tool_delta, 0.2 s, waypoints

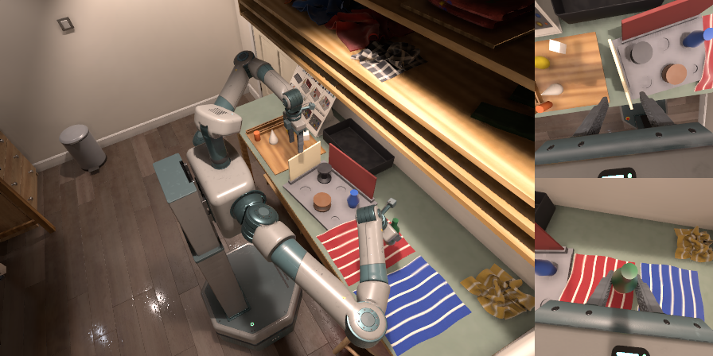R 357 1147 678, 50 83 25, 44 0 -90, 47. L 14 1076 1136, 1 100 -1, 44 -1 -90, 73. Base. Camera 1318, -8 75 66, 99 11 0

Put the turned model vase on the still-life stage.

R500500500500500500494 L487431500501500500497
